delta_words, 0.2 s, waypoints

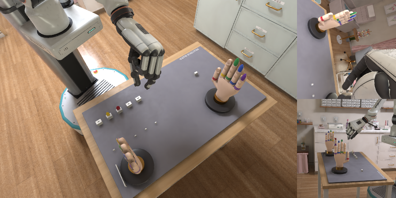R -55 433 332, -20 83 -52, 91 -3 -40, 4, tips 22 48 177, 22 84 178, 9 62 106, -14 57 94, -30 55 85. Base. Camera 1373, -7 85 52, 100 8 0

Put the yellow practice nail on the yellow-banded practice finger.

R left 49 down 28 near 6 tipnear 1 cw 10 open 1t500500500i500501500m500500500r500500500l501500500 B500500500
